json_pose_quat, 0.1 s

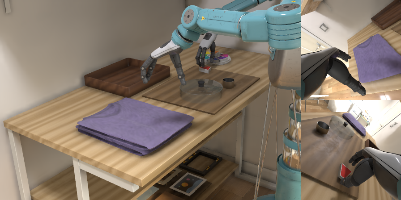R 452 -320 54, 0 0 -100, 42 91 0, 57, tips 15 10 125, 21 82 125, 4 83 125. L 430 390 233, 0 0 -100, -100 0 0, 96, tips 15 12 123, 21 -106 124, 4 -106 125. Base. Camera 55 1531 698, 32 -86 -40, -94 -33 -4
{"right": {"position": [0.452, -0.320, 0.054], "rotation": [0.001, -0.214, -0.977, -0.001], "gripper": 0.057, "thumb": [0.015, 0.010, 0.125], "index": [0.021, 0.082, 0.125], "middle": [0.004, 0.083, 0.125]}, "left": {"position": [0.430, 0.390, 0.233], "rotation": [0.000, 0.707, -0.707, 0.000], "gripper": 0.096, "thumb": [0.015, 0.012, 0.123], "index": [0.021, -0.106, 0.124], "middle": [0.004, -0.106, 0.125]}, "base": [0.000, 0.000, 0.000]}

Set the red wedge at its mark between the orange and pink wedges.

{"right": {"position": [0.452, -0.322, 0.036], "rotation": [0.000, -0.214, -0.977, 0.000], "gripper": 0.050, "thumb": [0.015, 0.014, 0.125], "index": [0.021, 0.077, 0.125], "middle": [0.004, 0.078, 0.125]}, "left": {"position": [0.430, 0.390, 0.234]}}
